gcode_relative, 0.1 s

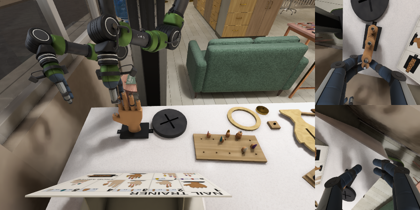R 352 -450 174, 20 7 -98, -92 -33 -21, 25, tips 0 -22 146, 12 21 147, -12 21 147. L 466 -240 212, -10 1 -100, 98 -17 -10, 4, tips 0 11 143, 12 -11 145, -12 -10 146. Camera 920 -194 584, -70 16 -69, 26 97 -3

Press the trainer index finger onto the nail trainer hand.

T1 G91 G1 X-0.3 Y0.2 Z0.2 A0.0 B0.0 C0.0 S25.7
T2 G91 G1 X-0.2 Y0.2 Z-2.6 A0.0 B0.0 C0.0 S0.0
